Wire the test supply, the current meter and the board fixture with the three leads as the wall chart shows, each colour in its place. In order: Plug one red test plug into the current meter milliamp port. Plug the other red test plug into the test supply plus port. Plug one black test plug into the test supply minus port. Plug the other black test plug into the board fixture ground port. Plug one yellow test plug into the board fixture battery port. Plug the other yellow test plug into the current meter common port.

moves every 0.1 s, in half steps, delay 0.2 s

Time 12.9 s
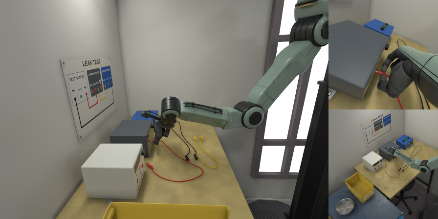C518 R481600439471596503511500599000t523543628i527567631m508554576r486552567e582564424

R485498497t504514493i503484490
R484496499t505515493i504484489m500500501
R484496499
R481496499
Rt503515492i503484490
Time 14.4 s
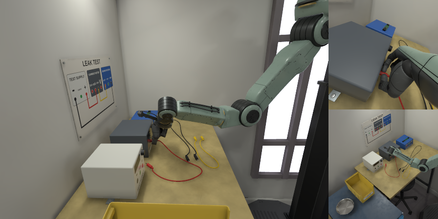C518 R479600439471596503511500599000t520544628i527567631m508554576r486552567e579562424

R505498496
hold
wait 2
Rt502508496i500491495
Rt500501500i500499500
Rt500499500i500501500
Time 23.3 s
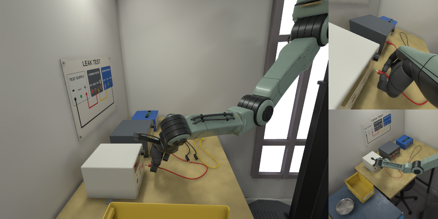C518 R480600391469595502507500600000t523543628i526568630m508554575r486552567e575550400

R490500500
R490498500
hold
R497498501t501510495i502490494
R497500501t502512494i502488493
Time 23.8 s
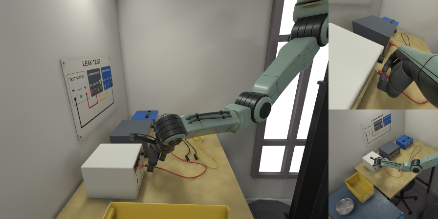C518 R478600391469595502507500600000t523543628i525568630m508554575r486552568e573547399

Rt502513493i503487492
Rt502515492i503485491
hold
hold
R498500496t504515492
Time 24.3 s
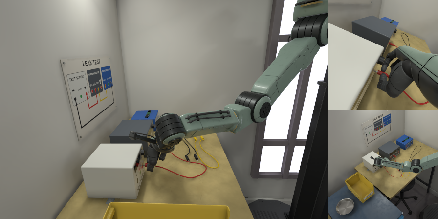C518 R477600392469595502507500600000t522544628i527568630m508554575r486552568e573547399

R496500499t504512493i503487492
R490500500t503511494i502488493
R481500499t504513493i503487492
R479498495t503515492i502485491
R483496496t504515492
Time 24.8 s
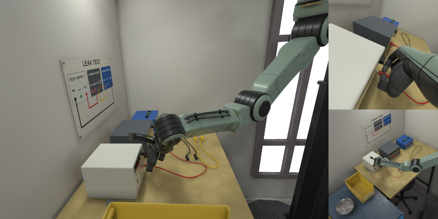C518 R476600391469595502507500600000t522543628i524568630m508554575r486552568e572546399

Ri499483489
R486494495
R488496497t506514493
R489498498
R488498499
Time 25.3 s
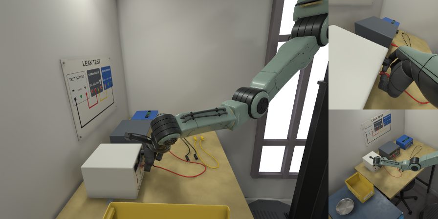C518 R474600391470595503507500600000t521544628i525569630m508554575r486552568e570543399

hold
hold
hold
hold
hold
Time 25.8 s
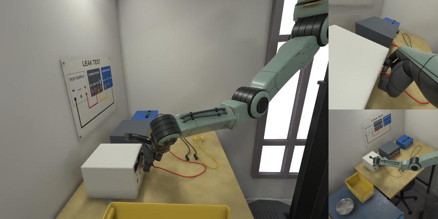C518 R474600391469595503507500600000t521544628i525569630m508554575r486552568e569542398

R498498496
R502498497
R504498498
hold
hold
hold
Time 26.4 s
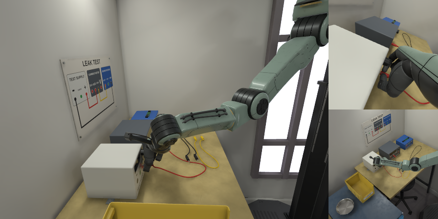C518 R474600391469595502507500600000t522544628i525569630m508554575r486552568e570544399

R502498497t502507496i501492495
Rt499500500i500499500
R504498498t500499500i500501500
R507500497
R508502498t500498500i500501500
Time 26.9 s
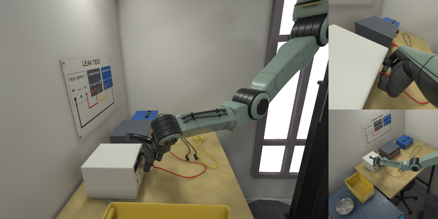C518 R475600391469595502507500600000t523544628i525569630m508554575r486552568e570544399

R507502500i500501500
R507502500t500495500i500505500m500500501r500500501
R507502500t500495500i499506499m500499506r500498505
R504502501i499504500m500499507r500499506
Rm500500507r500499506
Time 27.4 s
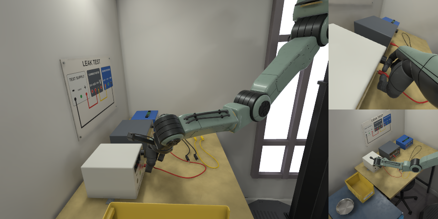C518 R476600391469595502506500600003t522541628i525572631m508554575r486552568e572546399

R500500500m500500507r500499506
Rm500500507r500498505
Rt500502500i500498500m500499506r500498505
Rt500505500i500495500
Rt500504500i500495500
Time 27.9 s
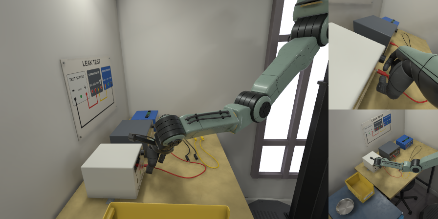C518 R477600391469595502506500600008t522537628i524576631m508553586r486550577e573546399

Rt500503500i500495500
Rt500502500i501495500
Rt500502500i501495500
Rt500503500i500501500
Rt500501499i500497498
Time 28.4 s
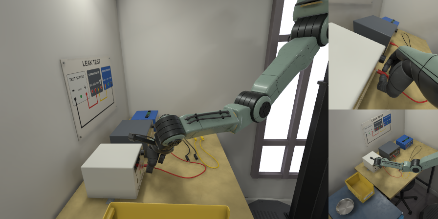C518 R477600391469595502506500600000t522542629i524570631m508552590r486549580e573546399

Rt501507496i502491495m500500497r500500497
Rt502513493i503485492m500499496r500500496
Rt502515492i503484491
Ri503483490m500500496r500500497
Rm500500496r500500497
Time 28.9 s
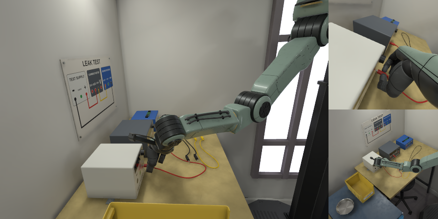C518 R477600391469595502507500600000t523543628i525568631m508552587r486549577e573547399

Rt502515492m500500496r500500497
Rm500500496r500501497
Rm500500496r500501497
R498498499
R496496499m500501497r500501497
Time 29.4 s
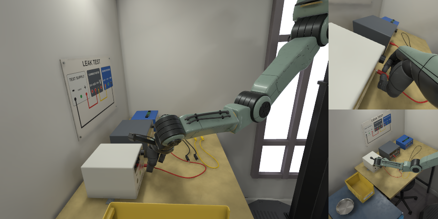C518 R477600391469595502507500600000t522544628i524568631m508552581r486549573e573546399

R490496500
R484494499
R482494498m500501498r500501498
R482496498
R483500496
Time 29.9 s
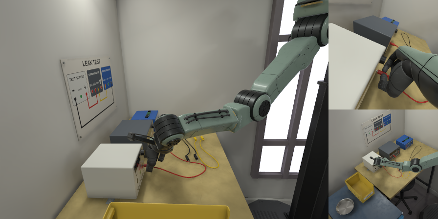C518 R476600391470595503507500600000t521544628i524568631m508553577r486550569e571545399

R485502497
R486500500
R490500500
R491498499
hold
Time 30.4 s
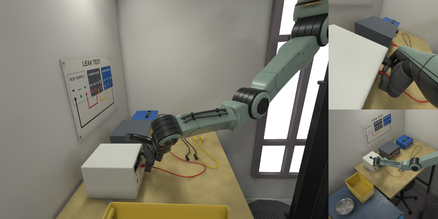C518 R475600391469595503507500600000t520544628i524568631m508554576r486551567e570543399

R489498498
hold
hold
R494498498
R499500497
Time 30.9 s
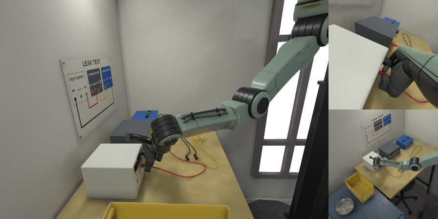C518 R475600391469595503507500600000t520544628i524568631m508554576r486551567e570543398

R504500498
R506500499
R504500498t505515492
hold
hold
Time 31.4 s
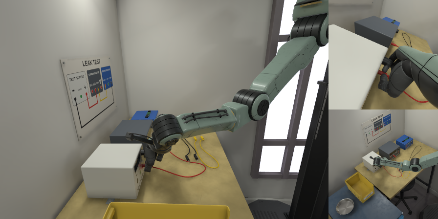C518 R475600391469595502507500600000t521544628i524568631m508554576r486551567e571545399

Rt502508496i502491495
Rt499500500i500499500
Rt500499500i500501500
R504498498
R508496498t500498500i500501500
R512494501
R523488506500494500500t500495500i499505499m500500501r500500501
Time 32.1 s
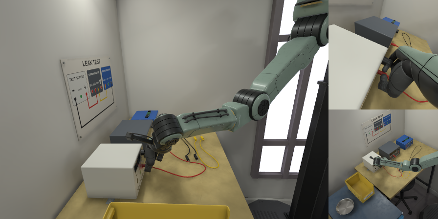C518 R476600391469595502506500600000t521543628i524570632m508554576r486551567e572545399

R532484510500488500500t501492500i499509499m500499506r500498506
R538484516500482500500m500499507r500499506
R539486521502478501500m500501508r500499506
R540490527502476501500i500501500m500500507r500499506
R541490528502472501500m500500507r500499506
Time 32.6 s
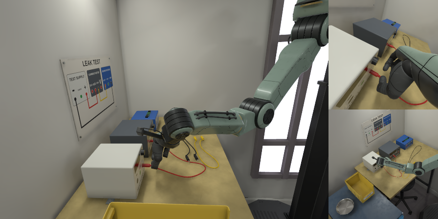C518 R482596393469595499498500600010t522536628i523577631m508552580r486550572e580556403

R544490532502468501500
R547492537503464502500
R550494541502460504500
R552496545501454503500
R555498547501452503500
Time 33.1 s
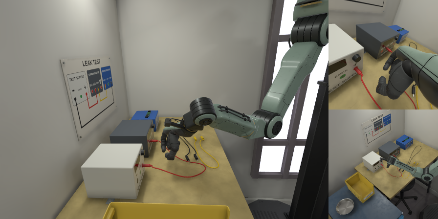C518 R495593402469595490465498594013t522534628i523579631m508553589r486549579e601575417

R554500549502452504500
R554502549502450504500
R554504549499450504500
R554508549498452503500
R556512550498452503500
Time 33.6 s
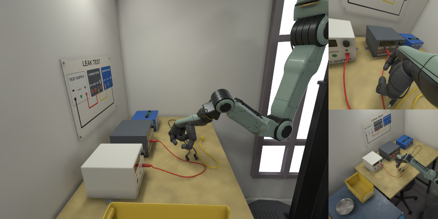C518 R509593413473594479430496571013t522534628i523579631m508553589r486549579e620583430

R555518547499454504500
R553526543501458503500
R541530528499468502500
R520528509499480502500
R506522499500490500500
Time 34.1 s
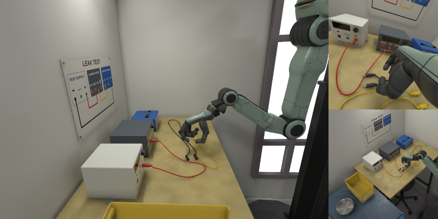C518 R524597426482593468406494533013t522534628i523579631m508553589r486549579e641586438

hold
hold
hold
R497504491501494503500t500501500i500498500
R492510480502486504500i500498499
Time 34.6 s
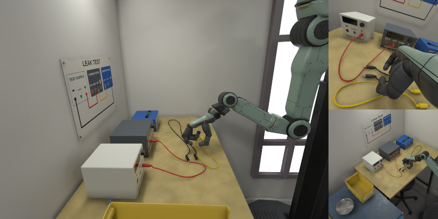C518 R527601427485593466403493524013t522534628i523579631m508553589r486549579e645586438

R490520476505480506500t501505499i501495498m500500498r500500498
R487528477504476508500t500502500i500498500m499500500r500499500
R491532484503480507500t500502499i500497499m500500499
R497530493501486506500t500498501i500501501m500500501
R501524498t500499500i500499500
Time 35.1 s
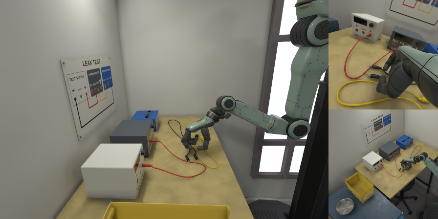C518 R525605422486593467401489509007t522537628i524575630m508553588r486549578e644586438

R500516500t501503499i501496499m500500498r500501498
Rt500500501i500499500m500500501r500500501
Ri500501501r500500501
Rt499499502i499503501
hold
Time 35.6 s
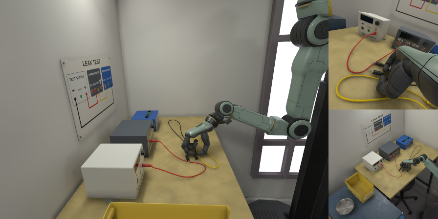C518 R525610421486593466401486503006t523538627i524572629m508553588r486549578e645586437

Rt499500501i500498500
Rt499504501i500495500
hold
Rt500499501i501495500
Ri501495500
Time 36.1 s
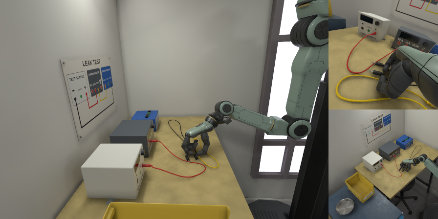C518 R525610421486593466401486503005t523539628i524572631m508553590r486548580e645586437

Ri501495500
Rt499498501i500495500
Ri500495500
Ri500495499
Ri501495499
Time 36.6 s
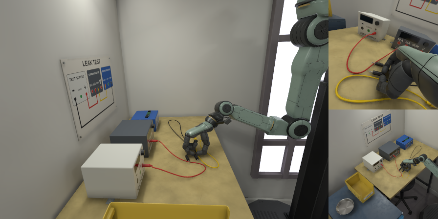C518 R525610421486593466401486503001t523539627i525565631m508553590r486548580e645586437

Rt499501501i500498499
Rt500504500i501496498m500500498r500501498
Rt500507498i501494496m500499496r500500496
Rt500508498i501493496
Rm500500496r500500496
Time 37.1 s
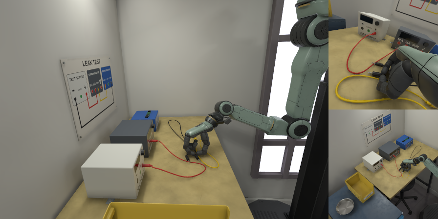C518 R525610421486593466401486503000t523539628i525563631m508553589r486549579e645586437

R504500498501500498500m500500496r500500497
R509494497499500497500i502492495m500500496r500500497
R519486496499500494500m500500496r500501497
R529482496500500490500
R536490493501500488500t501508497m500500496r500501497
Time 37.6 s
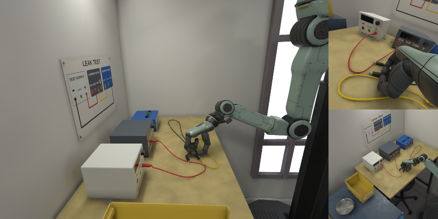C518 R526609421487593466401488503000t522540629i525563632m508552582r486548573e645586437

R539500493501500488500
R536510493500498490500t501506499i500498499m500500497r500501497
R528516495500500490500m500501498
R514512497r500501498
Ri500497498m500502499r500501499
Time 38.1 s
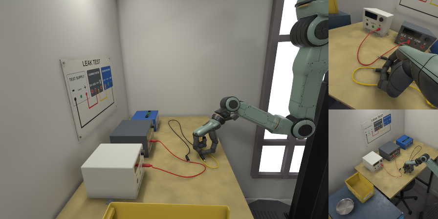C518 R537609419497594466400497503000t523545627i526559629m508552577r486550569e649586437

Rm500501499r500501499
R500500500500500500500
Ri501497498
Ri501497498
Rt500503498
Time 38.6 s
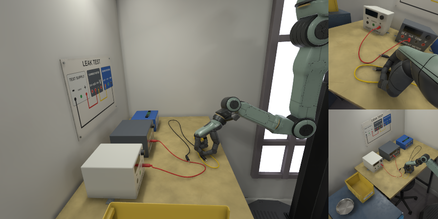C518 R538609419498594466400499503000t522546628i526560629m508554576r486552567e650586437

Ri500498498
Rt500500499i500501499m500501498r500501498
Rt500498500i500503501m500500499r500501499
Rt500495501i499507502m500499504r500499503
R498498499t500491501i498513502m500497509r500496508
